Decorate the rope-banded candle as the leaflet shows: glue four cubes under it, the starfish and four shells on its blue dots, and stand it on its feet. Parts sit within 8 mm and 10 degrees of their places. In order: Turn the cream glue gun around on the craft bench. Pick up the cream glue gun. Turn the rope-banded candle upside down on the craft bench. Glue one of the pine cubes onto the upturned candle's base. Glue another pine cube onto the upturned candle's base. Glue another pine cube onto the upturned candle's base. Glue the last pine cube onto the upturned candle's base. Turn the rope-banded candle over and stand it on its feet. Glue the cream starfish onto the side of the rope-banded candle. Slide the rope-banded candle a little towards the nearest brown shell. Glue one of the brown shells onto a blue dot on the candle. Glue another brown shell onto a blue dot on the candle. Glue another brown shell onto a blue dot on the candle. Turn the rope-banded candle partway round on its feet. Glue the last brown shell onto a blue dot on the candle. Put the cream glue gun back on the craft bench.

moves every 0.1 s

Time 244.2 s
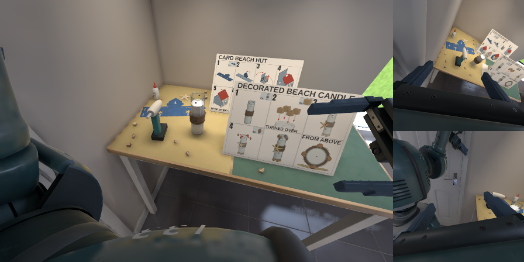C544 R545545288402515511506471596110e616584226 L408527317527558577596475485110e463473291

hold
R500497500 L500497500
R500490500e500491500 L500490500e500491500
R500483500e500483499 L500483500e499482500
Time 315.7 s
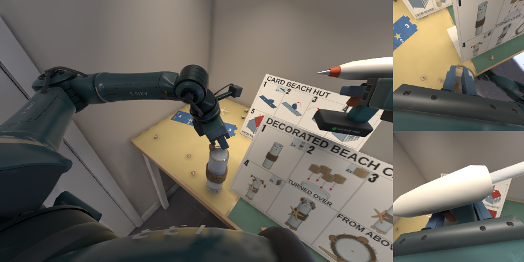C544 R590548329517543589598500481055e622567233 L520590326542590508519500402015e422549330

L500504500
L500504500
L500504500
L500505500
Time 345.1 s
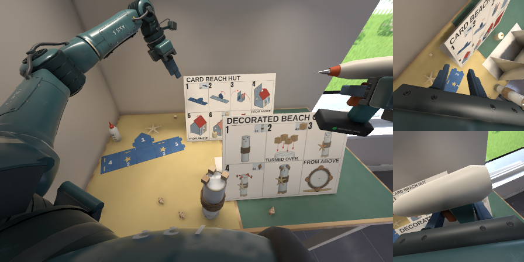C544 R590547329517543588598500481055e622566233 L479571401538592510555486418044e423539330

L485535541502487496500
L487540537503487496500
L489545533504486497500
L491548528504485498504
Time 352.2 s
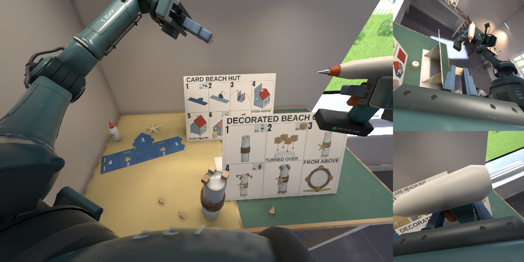C544 R590547329517543589598500481055e622566233 L511526358584532456472456415015e422543330

L540470467492499475500
L543483467494496474500
L546496468497494473500
L545511471502493476500
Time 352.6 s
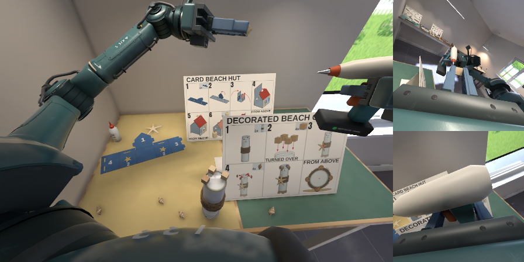C544 R590547329517543589598500481055e622566233 L529521344592496460461463415015e422555329

L542522474507493481500
L539530475513494487500
L538534476517496493500e518520499
L536532478521500502500
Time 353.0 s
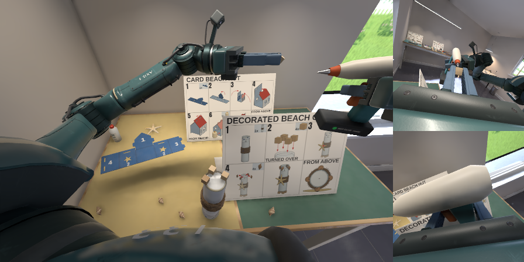C544 R590547329517543589598500481055e622566233 L546533333593488464463487408015e429568327

L532525480521502508500
L527514485515502508500
L522506489506501505500
L513502495
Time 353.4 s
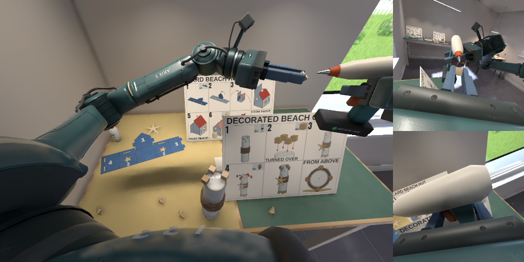C544 R590547329517543589598500481055e622566233 L556538327592503461461500408015e437563331

L504500498500500501500
hold
hold
hold
B498497503
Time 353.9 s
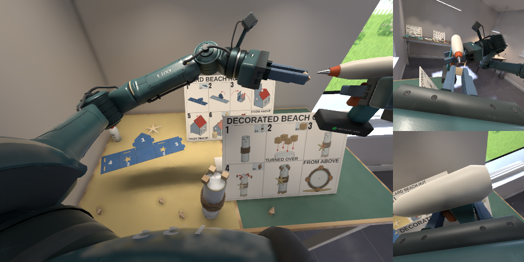C544 R590547329517543589598500481055e622566233 L557538327592504461461500408015e438563331

B495491509
B492483517
B490477523
L501500499 B487472528
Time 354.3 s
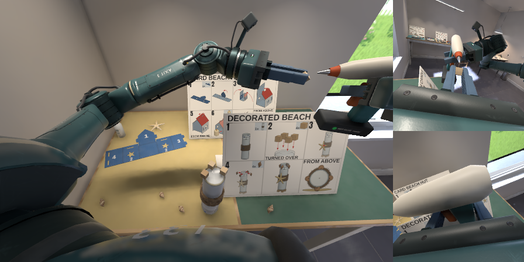C544 R590547329517543588598500481055e622566233 L557538327592504461461500408015e438563331

B485468532
B484465534
B483464536
B483465536
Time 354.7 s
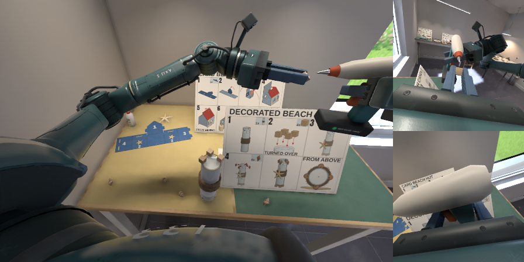C544 R590547329517543589598500481055e622566233 L557538327592504461461500408015e438563331

B484466534
B486469531
B488473527
B490479522
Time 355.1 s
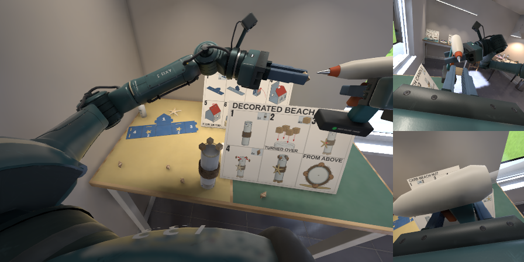C544 R590547329517543589598500481055e621567234 L557538327592504461461500408015e437563331

L499500501 B493485516
B496492509
hold
hold
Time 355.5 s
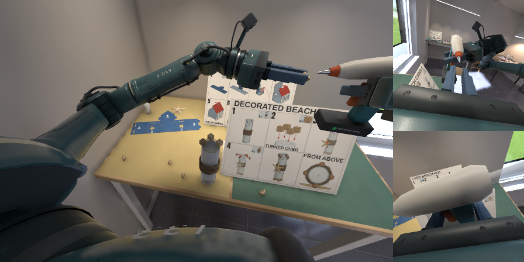C544 R590547329517543589598500481055e622566233 L557538327592504461461500408015e437563331

hold
hold
hold
R500499500500500500506 L500495499
L501489499
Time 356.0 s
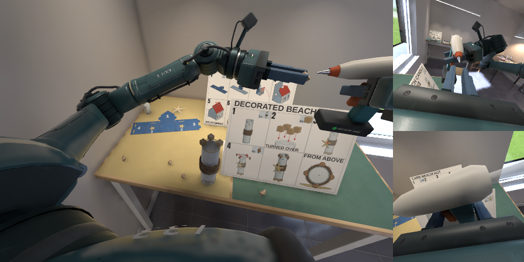C544 R590547329517543588598500481054e622566233 L557538327592504461461500408015e438562331

L502487498
L503490498
L503494499
hold
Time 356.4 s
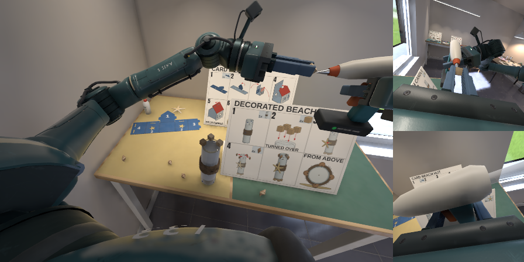C544 R590547329517543588598500481054e622566233 L558534327592504461461500408015e439560332

hold
R500499499500500500490
hold
hold
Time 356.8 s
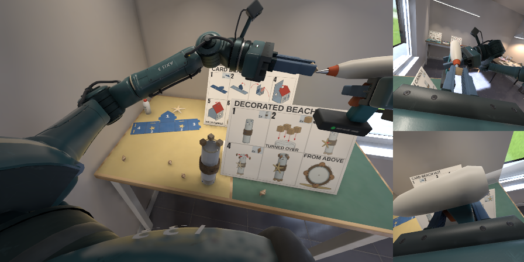C544 R590547329517543588598500481048e622566233 L558533327592504461461500408015e439560332

hold
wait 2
R499499500500500500508
hold
R499499500500500500508
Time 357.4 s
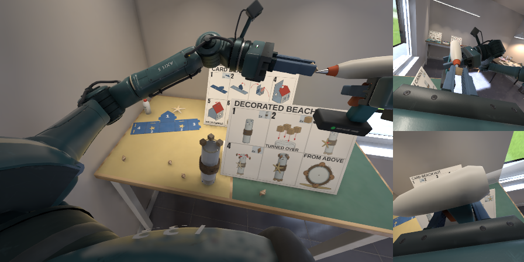C544 R590547329517543588598500481051e622566234 L558534327592504461461500408015e439560332

hold
R500500499500500500508
hold
R500499500500500501508
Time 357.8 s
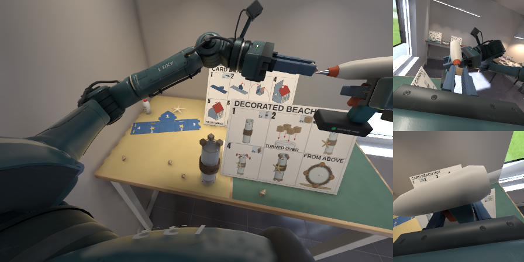C544 R590548329517543588598500481053e622566233 L558534327592504461461500408015e439560332

R500499500
R500499500500500500508
hold
R500499499500500500508
L498500500
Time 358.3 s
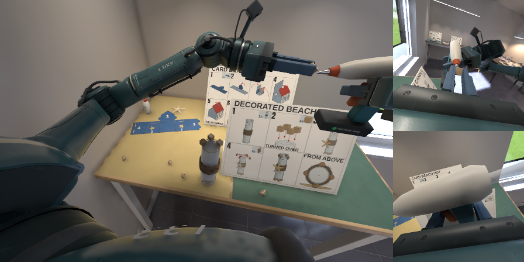C544 R590547329517544588598500481054e622566233 L558534327592504461461500408015e439560332

R500499500500500500508 L489500504
R499499500 L479501507501502501500
L467506508502506505500
L460514506503510509500
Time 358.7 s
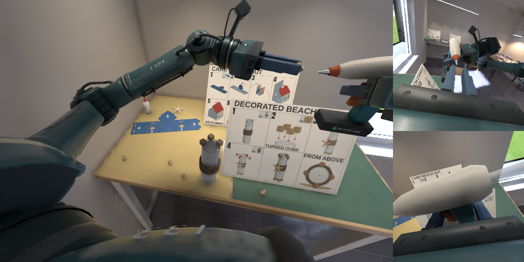C544 R590547329517544588598500481055e622566234 L550535329590507458458500409015e434560331

L456523502504514511500
L456532497506517512500
L458538493509518513500
L459542492511518514500
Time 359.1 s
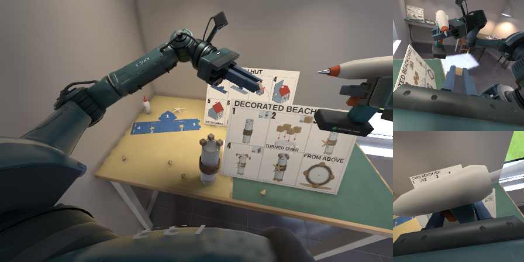C544 R590547329517544588598500481055e622566234 L532547329577526441440499420015e427559329

L459543493514516515500
L459543495516514515500
L460543498518512516500e484489496
L462544501520509517500
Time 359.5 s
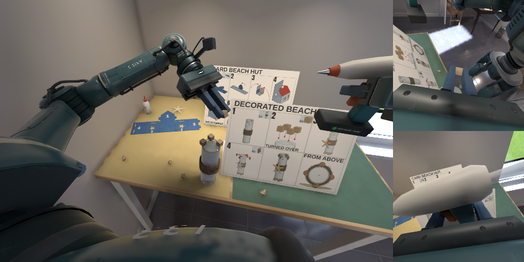C544 R590547329517544588598500481055e622566234 L515565327556554437425500434015e421557328

L469543504521504517500
L477540504519500516500
L487533503513499512500
L495525502507499506500
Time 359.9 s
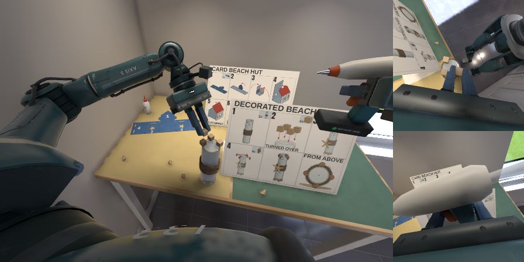C544 R590547329517544588598500481055e622566234 L505582328539579453423500436015e415555326

L499514501503499502500
hold
hold
hold
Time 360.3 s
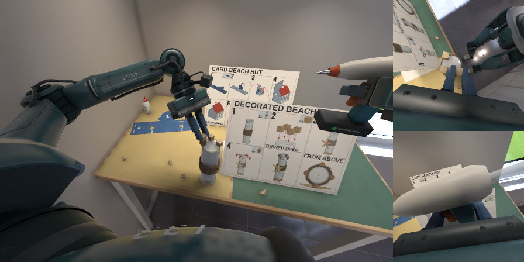C544 R590548329517544588598500481055e622566234 L505585329538581455424501436015e415555326

L507501492
L514503485
L515508484
L512510487
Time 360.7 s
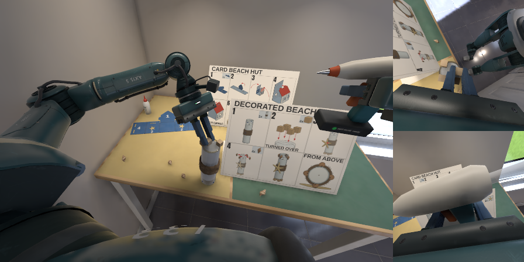C544 R590548329517544588598500481055e622566234 L509587324538581455424501436015e417557326

L506508492
hold
hold
hold
L499501501
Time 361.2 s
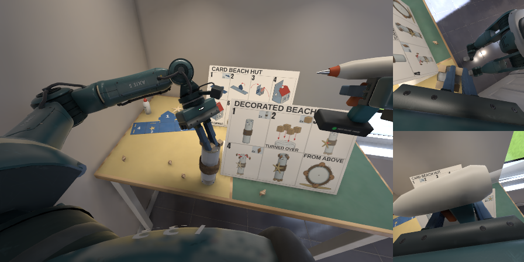C544 R590548329517544588598500481055e622566234 L510589322538581455424501436015e418558326

L499502501
L499504501
L499504500501500501500
L499505500
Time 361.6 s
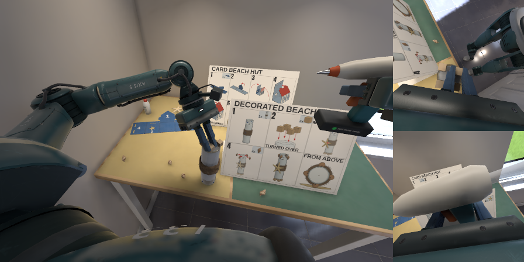C544 R590548329517544588598500481055e622566234 L510590322538581456424501436015e418558326

L500504499
L500505500
L500500500
hold
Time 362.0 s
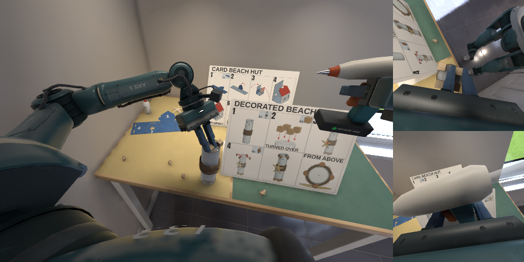C544 R590547329517544588598500481055e622566234 L510591323538581456424501436015e418558326

hold
hold
hold
hold
hold
L500501500
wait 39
L500501500500500500510
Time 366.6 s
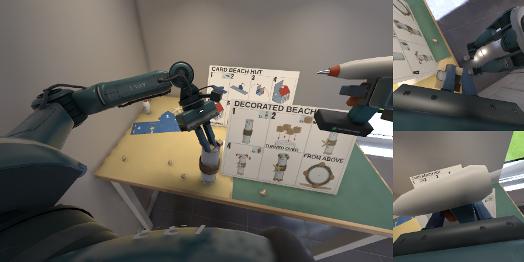C544 R590547329517544588598500481055e622566234 L510591323538581456424501436015e418558326

L500501500500500500507
hold
hold
hold
hold
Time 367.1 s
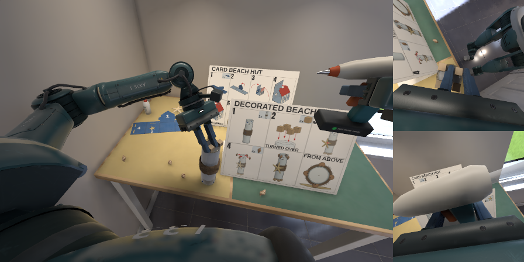C544 R590547329517544588598500481055e622566234 L510591323538581456424501436022e418558326

Le501506499
Le503516497
Le506524496
L500501499e508527495
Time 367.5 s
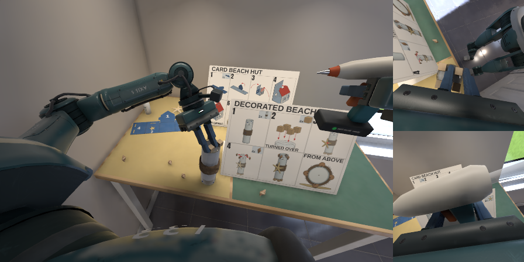C544 R590547329517544588598500481055e622566234 L510591323538581456424501436022e419564325

Le510528494
Le512528493
Le514529492
Le517529491
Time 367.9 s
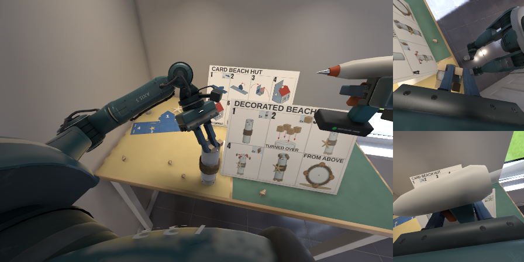C544 R590547329517544588598500481055e622566234 L510591323538581456424501435022e424575323

L500501499499501500500e519529490
Le519526490
hold
hold
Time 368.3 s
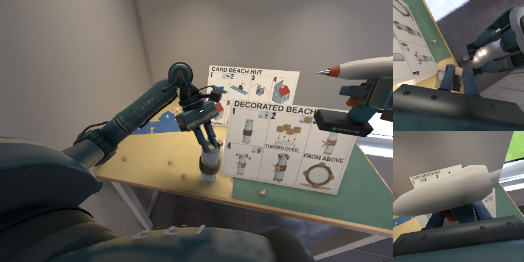C544 R590548329517544588598500481055e622566234 L510591323538581455423501436022e430585319

hold
L500490499
L500480499500500499500e497484509
L503478500498497493500e484482506
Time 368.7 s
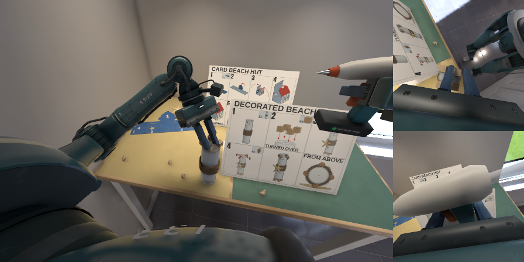C544 R590548329517544588598500481055e622566233 L510586322540580455424502435022e430582321

L504486501495494486515e476493496
L507502502489491482500
L508516503484489481540
L505526505480486484533
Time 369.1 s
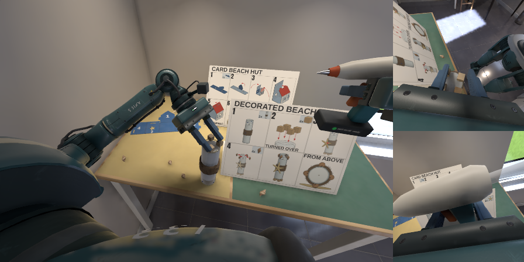C544 R590548329517544588598500481055e622566234 L513587324564558450435508425047e421585315

L499530508479485487540
L488542511478485491540
L480545514478486490538
L470556515479491489500
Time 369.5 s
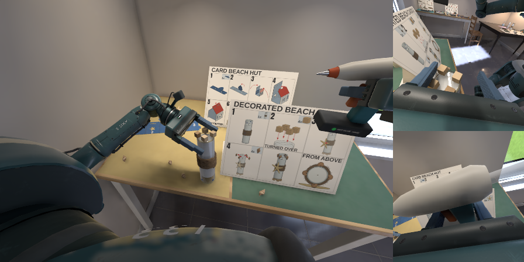C543 R590548329517543589598500481055e622567235 L510591331584530456452508413099e414594304

L504501499501502504500
L506498498498502503500
hold
L499500497496501502476
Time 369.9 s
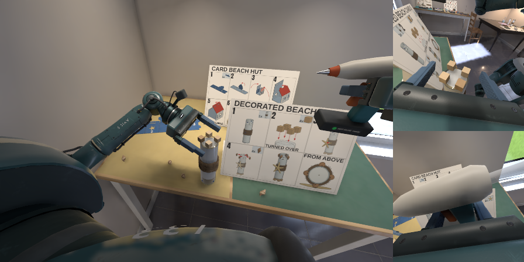C544 R590547329517544588598500481055e622566234 L511590330583532455450507414099e414593303

L499499499
hold
hold
hold
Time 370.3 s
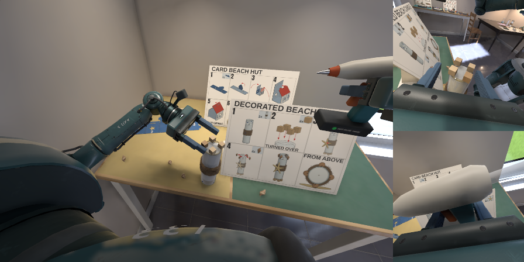C544 R590548329517544588598500481055e622566234 L511590329583532454450506414075e414593304

hold
hold
hold
hold
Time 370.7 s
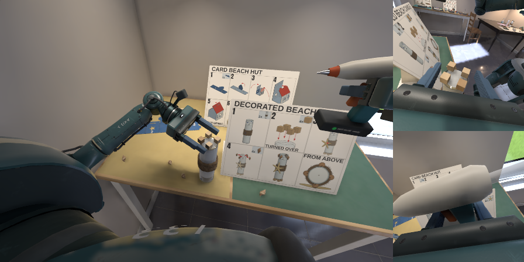C544 R590548329517544588598500481055e622566234 L511590329583532454450506414075e414593304

L490496505500500500524
L480494510499500499500
L476502513496499496500
L478515512492498491500
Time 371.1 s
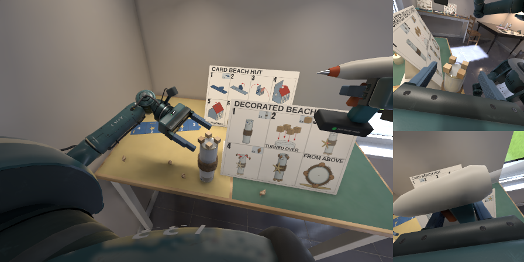C544 R590548329517544588598500481055e622566234 L503590334584527453451504413098e412592303

L482531509489497488500
L485542506488497487500
L488539505490497488500
L491528504492497491500
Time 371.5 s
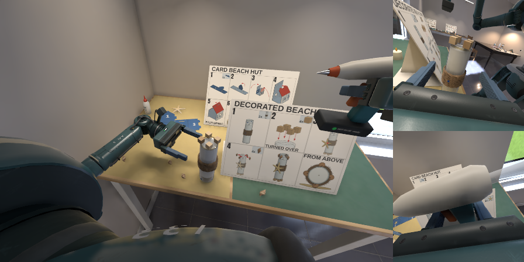C544 R590548329517544588598500481055e622566233 L497605337589504455455499411099e414599295

L495515502496498495500
hold
hold
L500500500
L501501500
